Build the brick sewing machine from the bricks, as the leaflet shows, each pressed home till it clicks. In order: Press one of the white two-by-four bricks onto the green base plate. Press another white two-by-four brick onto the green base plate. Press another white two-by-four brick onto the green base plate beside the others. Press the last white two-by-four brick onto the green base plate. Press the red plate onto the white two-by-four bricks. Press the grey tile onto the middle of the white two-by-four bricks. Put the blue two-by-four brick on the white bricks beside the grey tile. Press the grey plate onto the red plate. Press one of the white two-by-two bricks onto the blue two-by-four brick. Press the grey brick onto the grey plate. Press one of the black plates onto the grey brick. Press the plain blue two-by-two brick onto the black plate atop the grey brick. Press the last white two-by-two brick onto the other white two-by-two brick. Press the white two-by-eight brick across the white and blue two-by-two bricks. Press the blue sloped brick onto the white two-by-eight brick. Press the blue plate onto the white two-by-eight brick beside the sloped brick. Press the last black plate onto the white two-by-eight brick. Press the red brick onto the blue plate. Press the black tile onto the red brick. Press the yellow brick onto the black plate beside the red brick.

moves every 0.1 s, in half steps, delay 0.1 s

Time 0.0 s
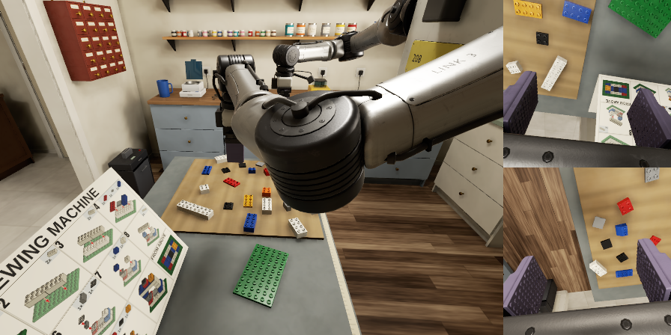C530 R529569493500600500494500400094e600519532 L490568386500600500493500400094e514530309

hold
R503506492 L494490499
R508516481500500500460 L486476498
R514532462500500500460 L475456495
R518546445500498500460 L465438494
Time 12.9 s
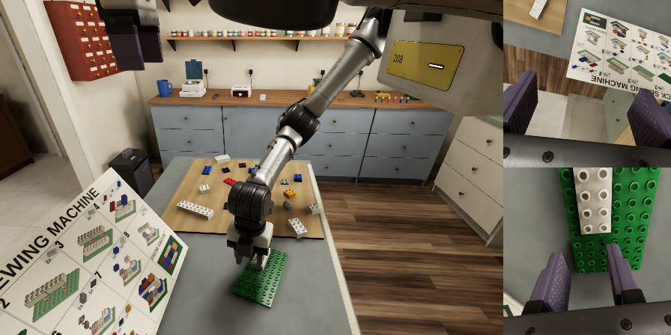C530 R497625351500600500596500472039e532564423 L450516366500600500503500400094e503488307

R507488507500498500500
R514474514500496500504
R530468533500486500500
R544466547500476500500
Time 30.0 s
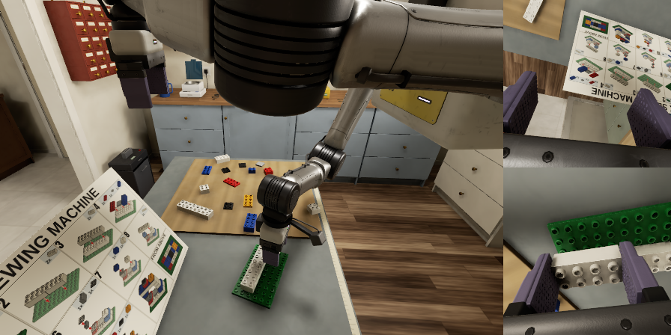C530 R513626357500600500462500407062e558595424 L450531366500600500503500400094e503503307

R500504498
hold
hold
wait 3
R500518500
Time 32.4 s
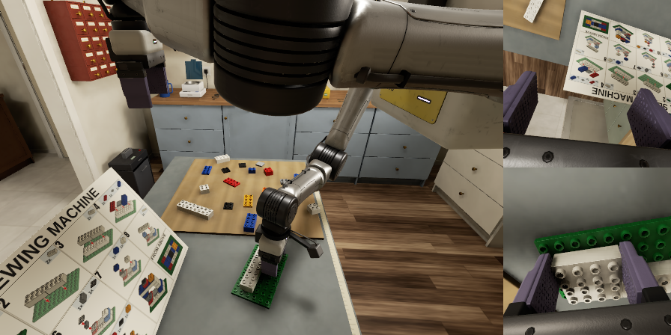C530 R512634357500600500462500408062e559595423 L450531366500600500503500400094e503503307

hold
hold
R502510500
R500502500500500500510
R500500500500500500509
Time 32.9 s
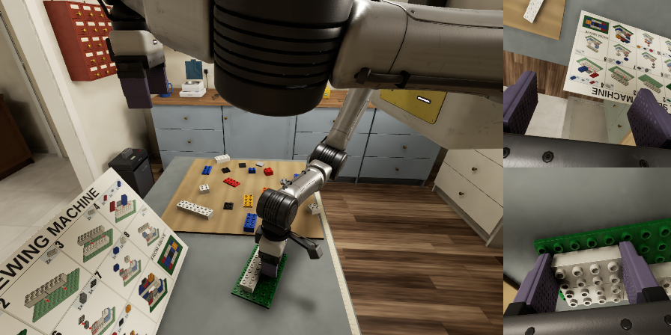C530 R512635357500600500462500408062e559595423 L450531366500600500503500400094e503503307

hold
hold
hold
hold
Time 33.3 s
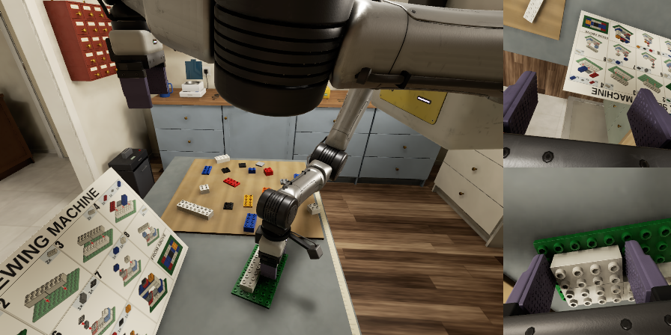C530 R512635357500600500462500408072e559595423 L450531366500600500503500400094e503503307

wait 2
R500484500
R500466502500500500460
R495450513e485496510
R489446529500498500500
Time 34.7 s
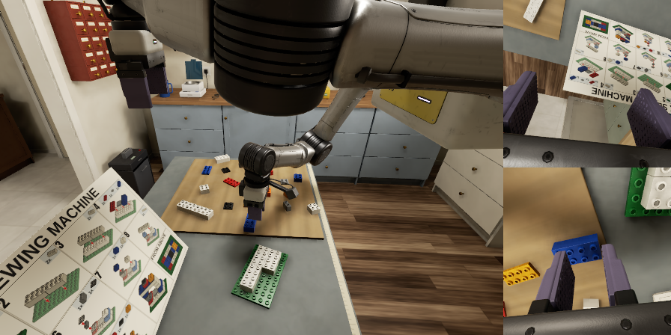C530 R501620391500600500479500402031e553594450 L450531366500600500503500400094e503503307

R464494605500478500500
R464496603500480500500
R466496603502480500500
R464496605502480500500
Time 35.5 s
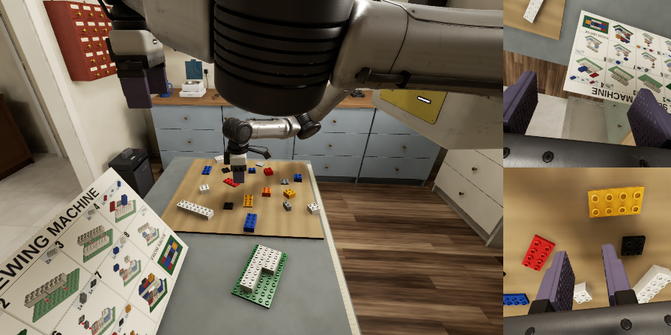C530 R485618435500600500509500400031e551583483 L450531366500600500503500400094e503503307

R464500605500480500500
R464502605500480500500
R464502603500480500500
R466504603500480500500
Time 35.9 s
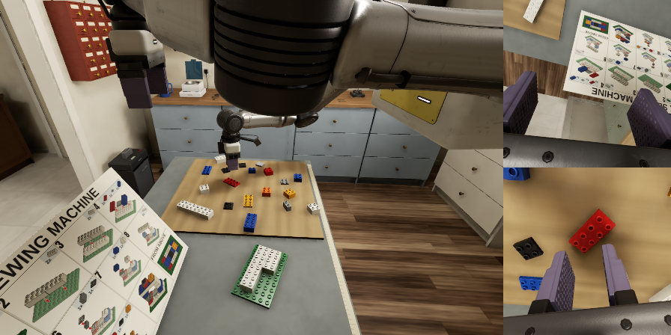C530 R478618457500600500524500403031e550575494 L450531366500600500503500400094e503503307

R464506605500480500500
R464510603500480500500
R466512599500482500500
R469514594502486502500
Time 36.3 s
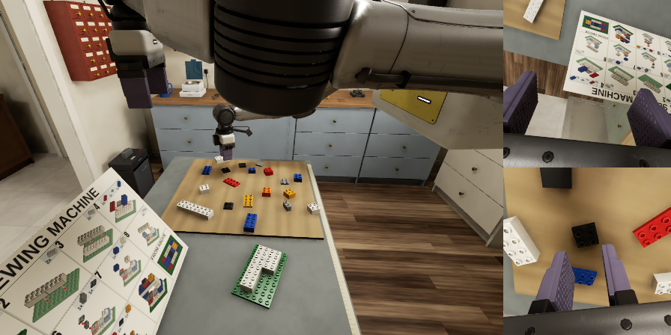C530 R470620479501600499539499408031e548568501 L450531366500600500503500400094e503503307

R473518580502492502500
R479522563502496500500
R486522538500498500500
R492522519
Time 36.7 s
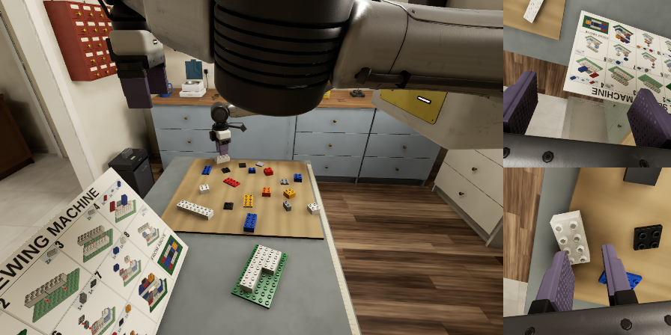C530 R464623497500600500545500411031e545565501 L450531366500600500503500400094e503503307

R499514508
R500506502
hold
hold
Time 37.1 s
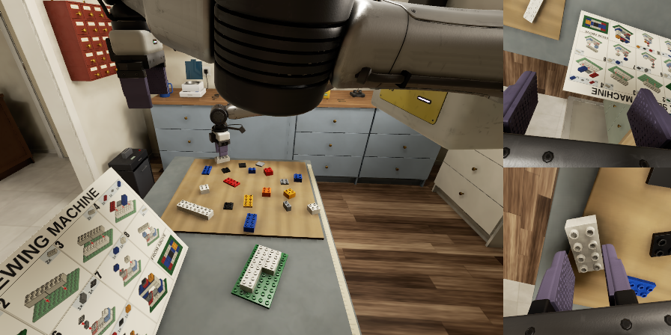C530 R463626499500600500545500411031e543565500 L450531366500600500503500400094e503503307

hold
R500510500
R500520502
R500522500
R500518500
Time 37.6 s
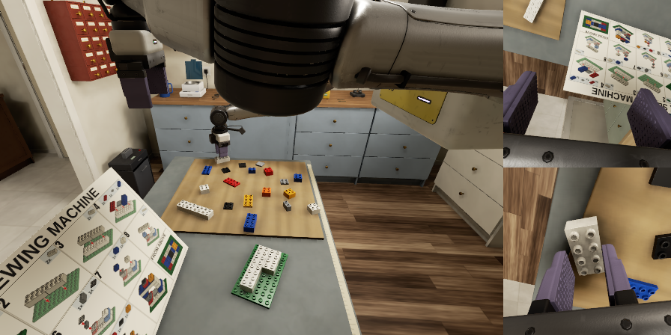C530 R463628499500600500545500411031e543565500 L450531366500600500503500400094e503503307

R500510500
hold
hold
R500500500500500500468
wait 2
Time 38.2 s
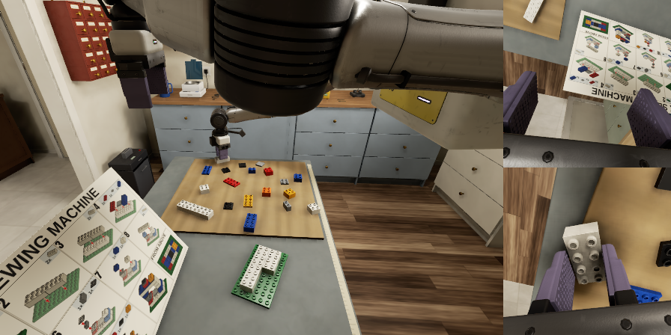C530 R463631499500600500545500411031e543566499 L450531366500600500503500400094e503503307

hold
hold
hold
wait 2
R503488490
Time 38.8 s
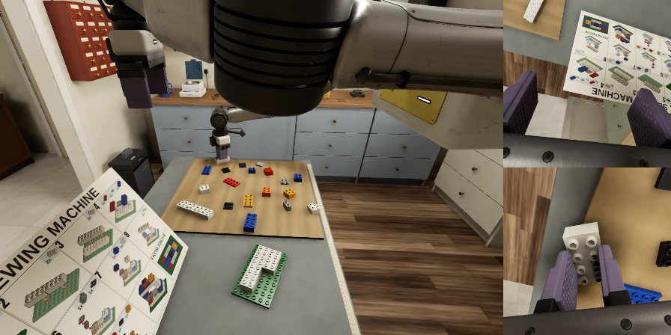C530 R463631499500600500545500411025e543566499 L450531366500600500503500400094e503503307

R505478477
R513472454500498500500
R518472431500494500500
R523474411500490500500
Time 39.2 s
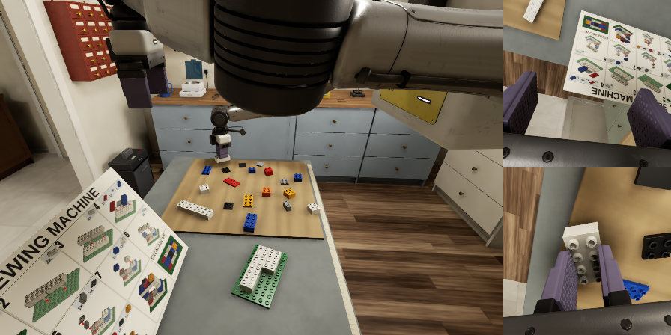C530 R464628496500600500545500411025e545566500 L450531366500600500503500400094e503503307

R526478398500488500500
R529482392500486500500
R529484392500484498500
R529486390500484498500
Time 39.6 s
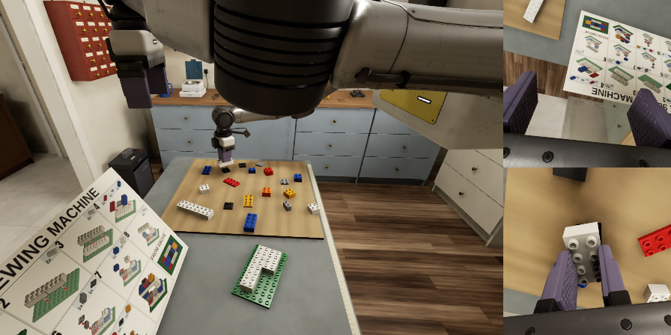C530 R469622477499600501552501415025e548570499 L450531366500600500503500400094e503503307

R527488390500484500500
R527490390498484500500
R527490392498484498500
R527492392500484498500
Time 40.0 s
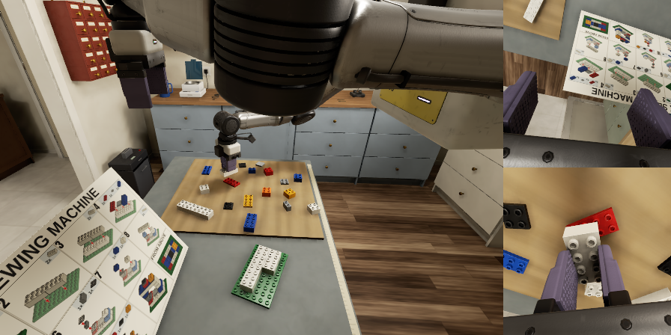C530 R476619451499600501563501422025e547574493 L450531366500600500503500400094e503503307

R529492390500484500500
R529494390500484500500
R529494392500484500500
R527496390500484500500
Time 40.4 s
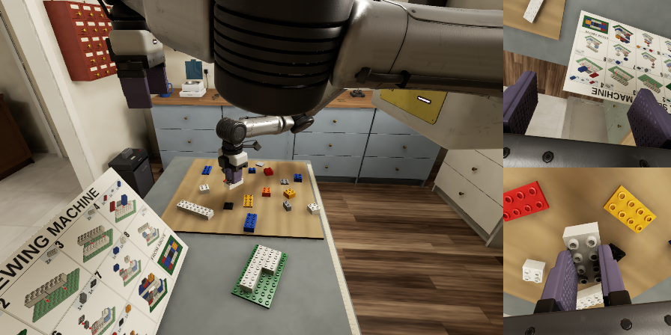C530 R483618428500600501571500430025e543579482 L450531366500600500503500400094e503503307

R527496390498484500500
R529498390498484500500
R529498392500484500500
R527498390500484500500
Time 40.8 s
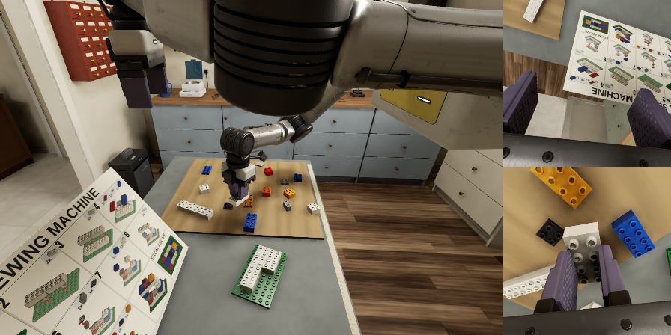C530 R489617404500600500579500439025e539583468 L450531366500600500503500400094e503503307

R527500390500484500500
R529502392500484500500
R529502392500484500500
R529504392498484500500
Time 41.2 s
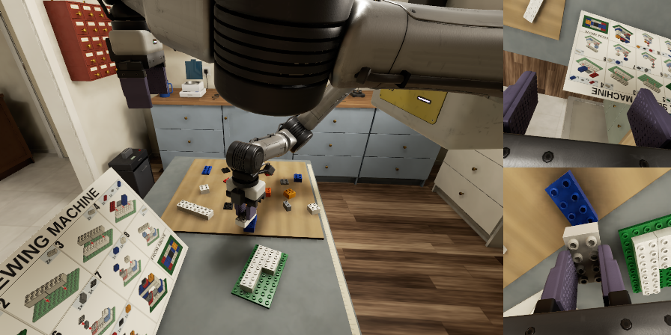C530 R495617381500600501586501449025e536584450 L450531366500600500503500400094e503503307

R527508392498484500500
R527510394500486500500
R526512398500490500500
R522516413500494500500
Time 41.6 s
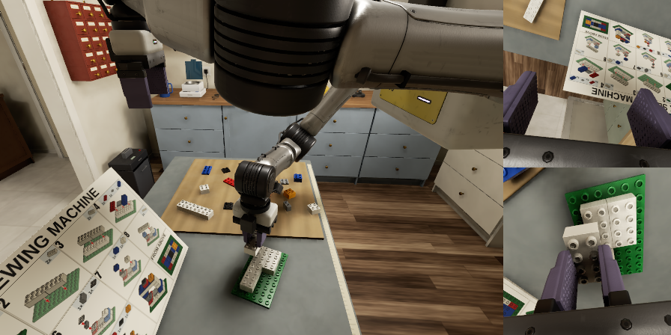C530 R501618358500600500591500459025e535583432 L450531366500600500503500400094e503503307

R518520433
R513522456498498500500
R507520475
R503512492
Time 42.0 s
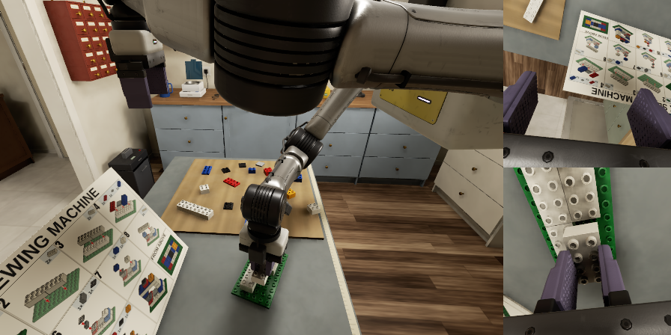C530 R505622344500600501592500461025e536581418 L450531366500600500503500400094e503503307

R502504498
hold
hold
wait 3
R500518500
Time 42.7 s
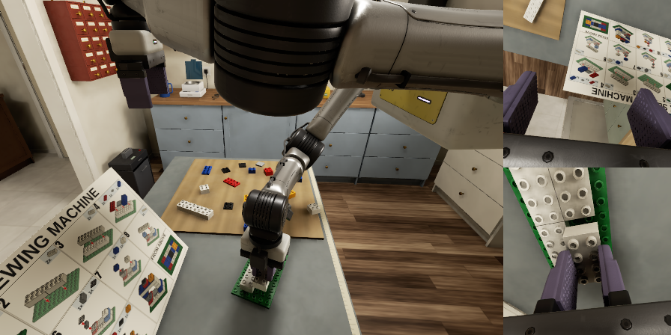C530 R505624342500600500592500462025e537581417 L450531366500600500503500400094e503503307

R500534500
R500532502
R498520502
R498512502
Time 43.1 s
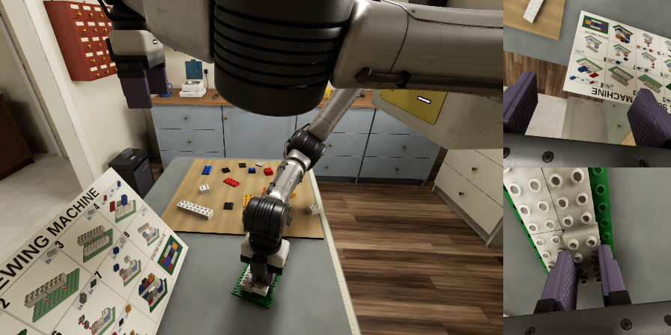C530 R505629342500600500592500462025e538582417 L450531366500600500503500400094e503503307

R498508502
R500504504
hold
hold
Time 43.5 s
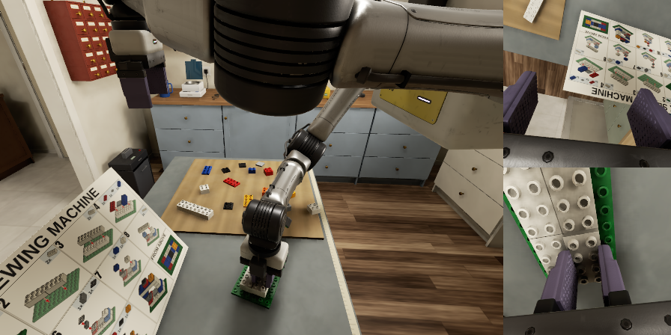C530 R505630342500600500592500462025e538582417 L450531366500600500503500400094e503503307

R498502502
hold
R500502502
R500504500
R502506500
hold
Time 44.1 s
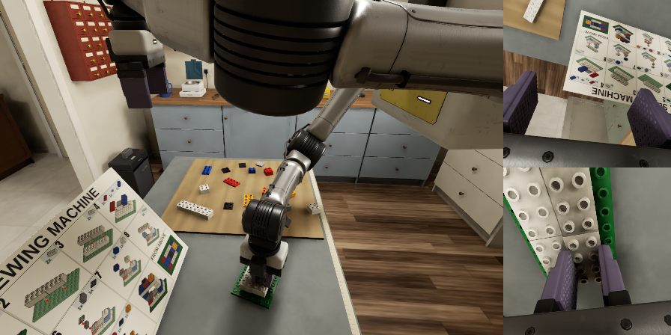C530 R505631343500600500592500462025e538582417 L450531366500600500503500400094e503503307

hold
R500504500
R500500500502500500510
R500500500502500500507
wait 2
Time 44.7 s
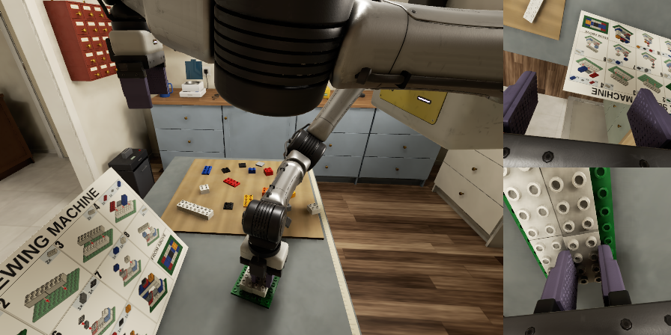C530 R505631343500600501592500462028e538582417 L450531366500600500503500400094e503503307

hold
R500494500e493496505
R500490500500500500481
R498492500
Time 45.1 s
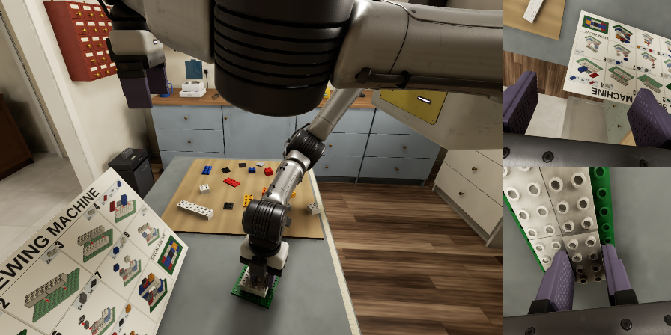C530 R505630343500600501592500462027e538582417 L450531366500600500503500400094e503503307

hold
hold
hold
R500504500
R500510500
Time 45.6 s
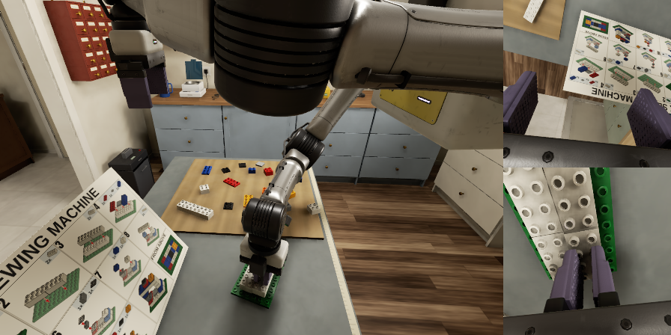C530 R505629343500600501592500462013e537582417 L450531366500600500503500400094e503503307

R500514500
R500516500
R500524502
R500528502
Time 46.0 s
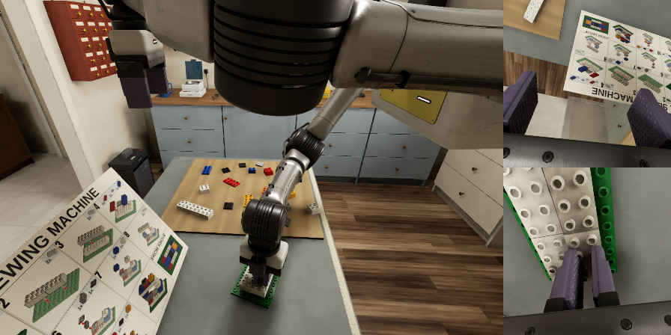C530 R505630343500600501592500462013e537581417 L450531366500600500503500400094e503503307

hold
R502524502
hold
hold
R497504512
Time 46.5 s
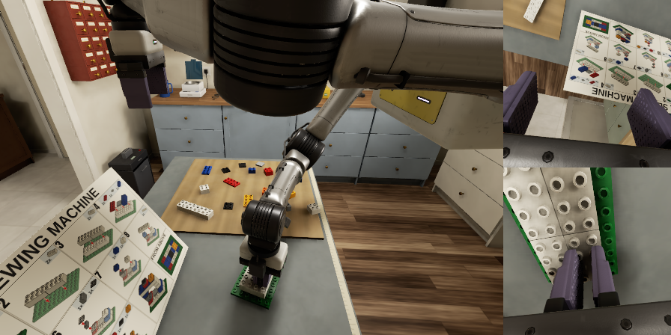C530 R505631342500600500592500462013e537582417 L450531366500600500503500400094e503503307

R493486527500502500540
R488476552500504500540
R481476573500504500540
R477482589500506500540
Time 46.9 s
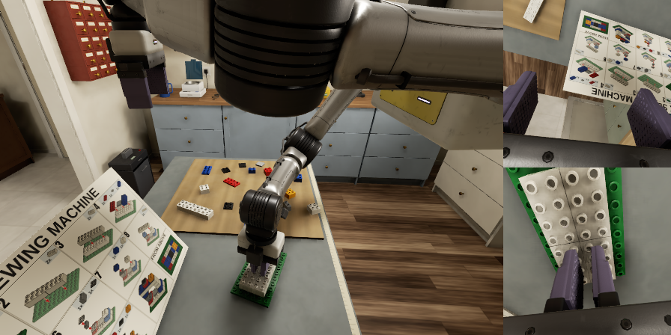C530 R503628348500600500592500461013e536583423 L450531366500600500503500400094e503503307

R476486602500508500540
R477490608500508500540
R475492608502510500540
R475492606502510500536
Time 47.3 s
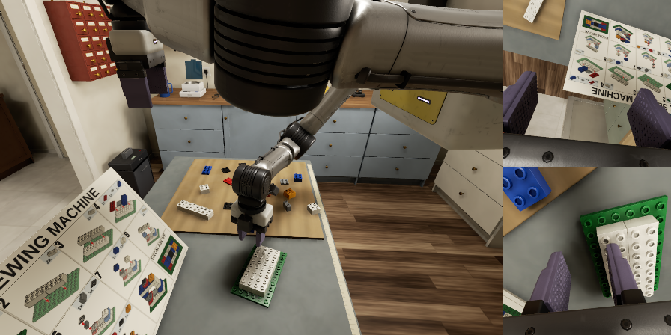C530 R498625368500600500590500456039e536585441 L450531366500600500503500400094e503503307

R473492606500510500500
R475494608500508500500
R475496608500508500500
R475498606500510500500
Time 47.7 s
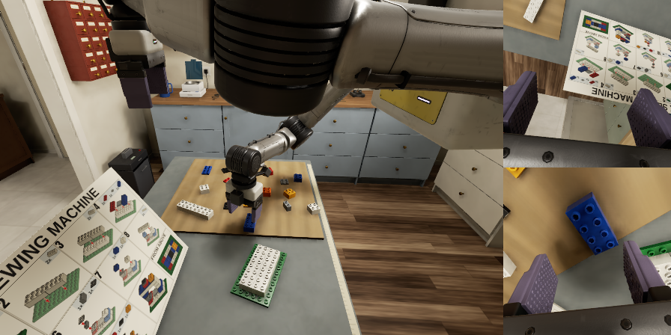C530 R492623394500600500586500449074e538584459 L450531366500600500503500400094e503503307

R475498606500510500500
R475498608500510500500
R473498608502510500500
R475500608502508500500
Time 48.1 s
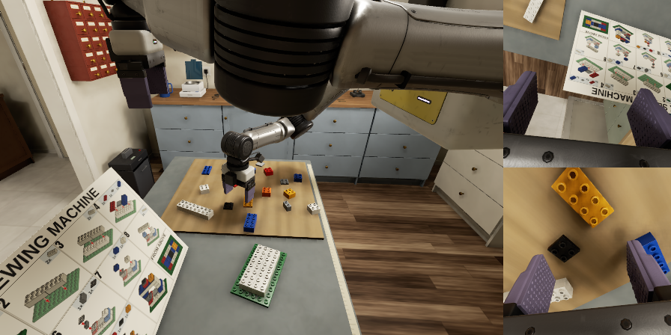C530 R486622417500600500582500443075e541581475 L450531366500600500503500400094e503503307

R475502606500508500500
R476506604500510500500
R478508597500508500500
R480510585500506500500
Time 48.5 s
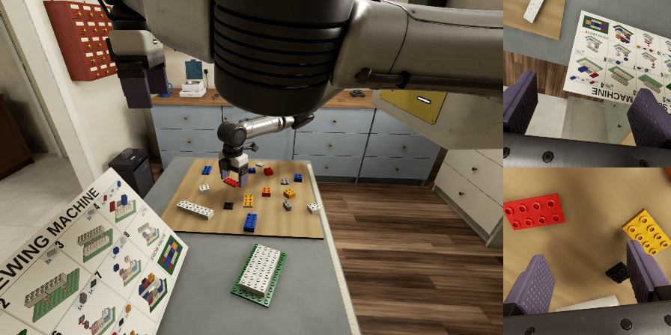C530 R481623439500600500578500438075e545576488 L450531366500600500503500400094e503503307

R482510569
R487512546
R493514527
R497510512
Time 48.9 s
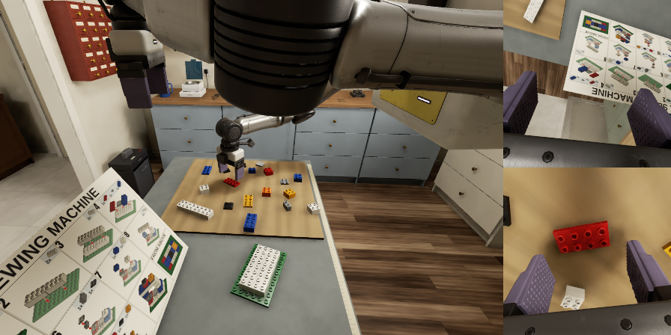C530 R478625451500600500577500437075e547573495 L450531366500600500503500400094e503503307

hold
hold
hold
R500510500
R500522500
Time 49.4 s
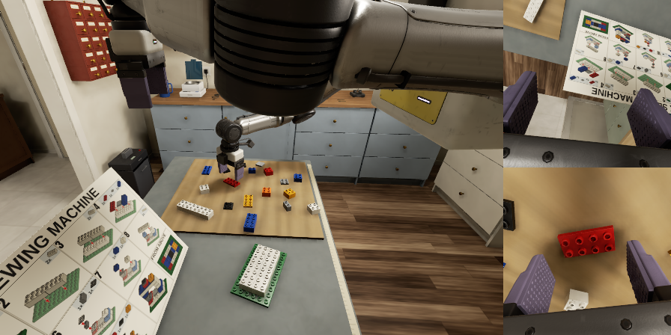C530 R477626453500600500577500437075e547573495 L450531366500600500503500400094e503503307

R502534500
R502538500500498500500
R500532500
R500522500
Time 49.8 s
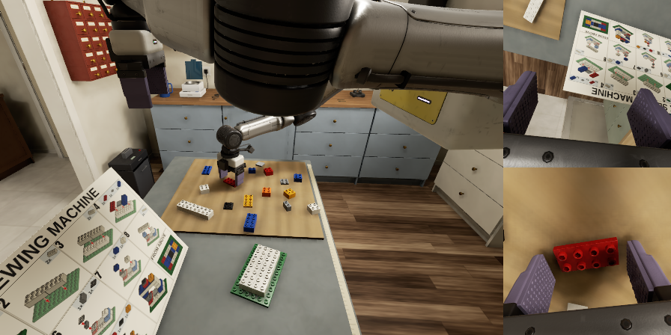C530 R478633453500600500578500437075e548574493 L450531366500600500503500400094e503503307

R500512500
hold
hold
R500498500500500500460
R500498500500500500460
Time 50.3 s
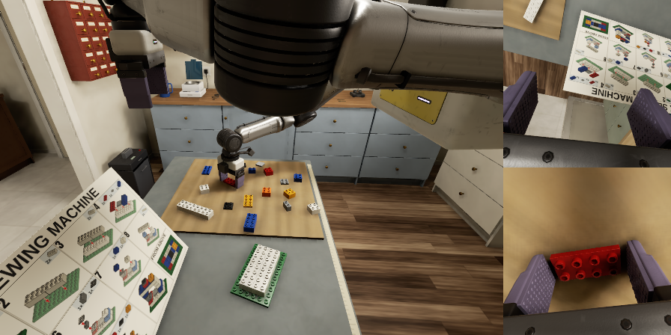C530 R478636453500600500578500437075e548575492 L450531366500600500503500400094e503503307

R500500500500500500460
R500500502500500500460
R500500500500500500460
R500500500500500500490
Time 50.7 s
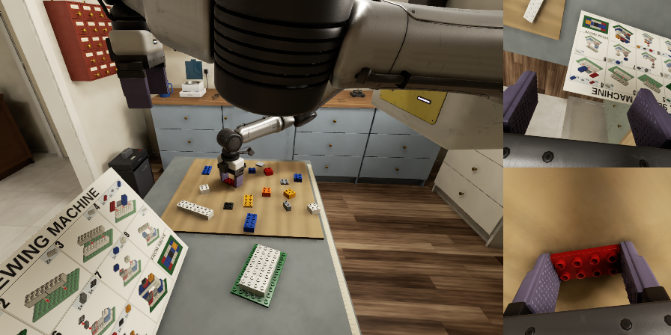C530 R478635453500600500578500437063e548575492 L450531366500600500503500400094e503503307

R500500500500500500490
R500500500500500500490
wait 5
R501488494
R504476483
R512468462500498500500
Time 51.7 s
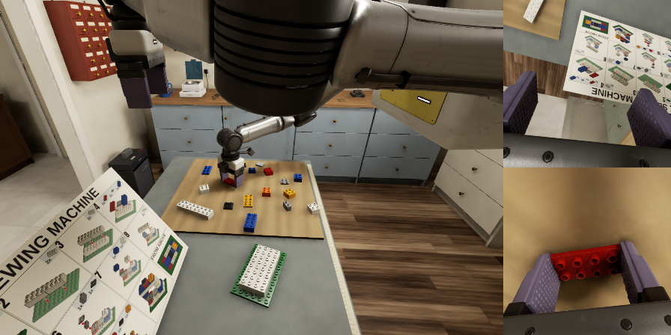C530 R478635452500600500578500437063e548575493 L450531366500600500503500400094e503503307

R519468441500496500500
R527472420500492500500
R531478408500490500500
R534482399500490498500
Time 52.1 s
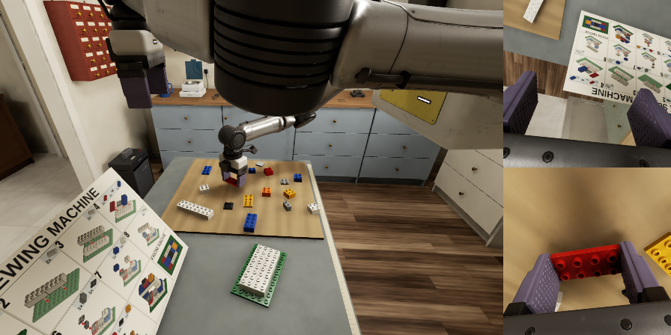C530 R482628441499600500580501440063e547576490 L450531366500600500503500400094e503503307

R534486399500490498500e482516454
R534490399500490500500
R532492399500490500500
R534494399500490500500
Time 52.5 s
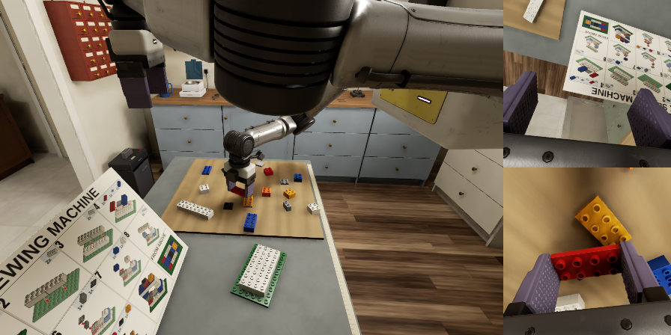C530 R489625420500600500584500446063e544580480 L450531366500600500503500400094e503503307

R534494399500488500500
R534496399498488500500
R534498399498490498500
R534502397500490500500
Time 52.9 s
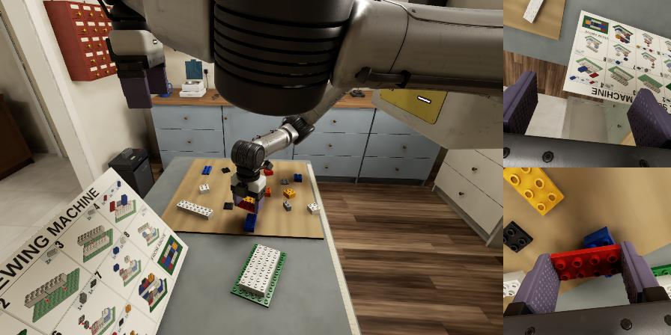C530 R496624399500600500588500453063e541584467 L450531366500600500503500400094e503503307

R534504399500490500500
R533506403500490500500
R531508410500492500500
R525510422500494500500
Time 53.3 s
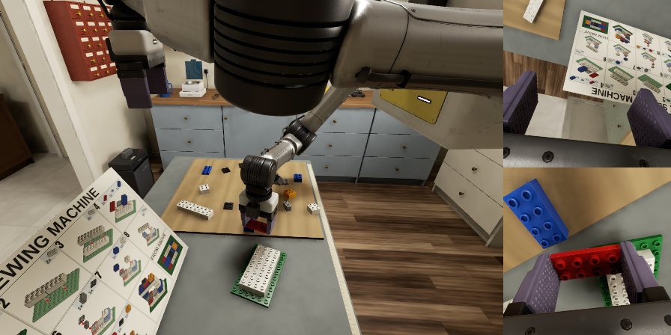C530 R504625377500600500591500459063e539587450 L450531366500600500503500400094e503503307

R521514439
R513516460
R509514477
R505508489
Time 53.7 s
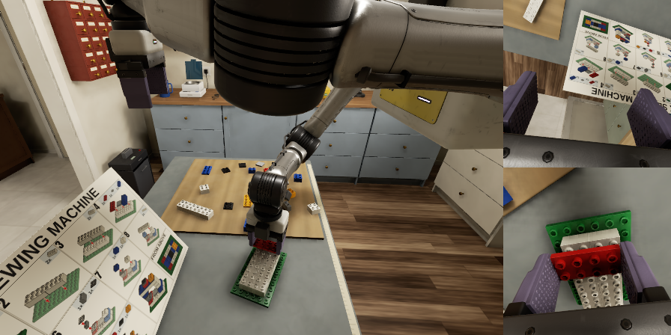C530 R508627365500600500592500462063e540587439 L450531366500600500503500400094e503503307

hold
hold
hold
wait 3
R498504502
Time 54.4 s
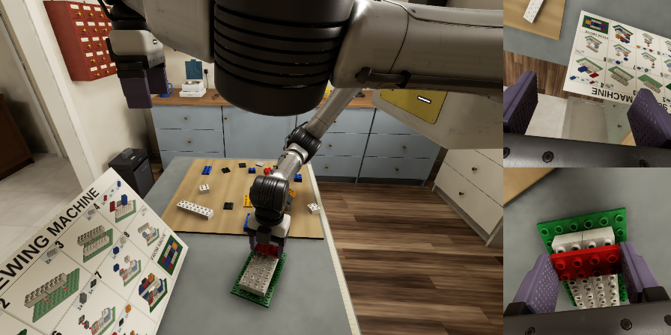C530 R509628362500600500592500462063e540588437 L450531366500600500503500400094e503503307

R498508504
R498510504
R500508502
R500506500
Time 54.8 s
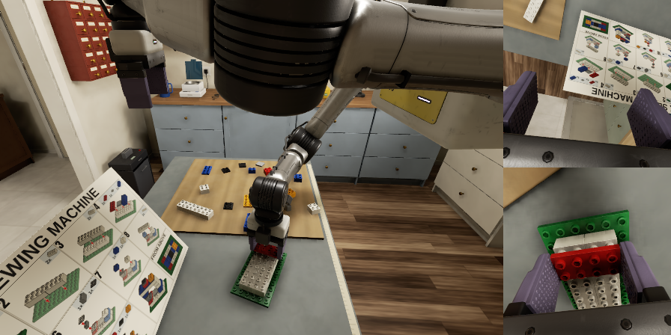C530 R508630363500600500592500462063e541588438 L450531366500600500503500400094e503503307

R500506500
R500504498
R500502496
R502502498
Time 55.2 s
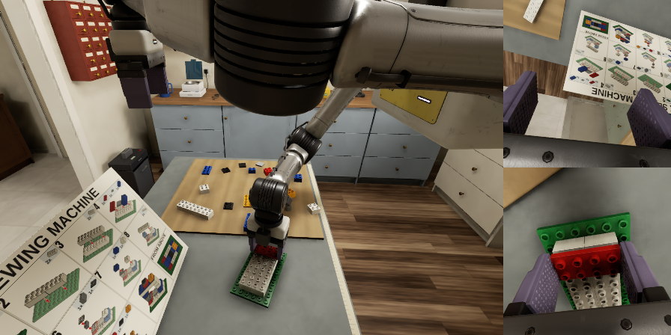C530 R508630363500600500592500462063e541588438 L450531366500600500503500400094e503503307

R504502502
R501502506
R497502506
R496502500
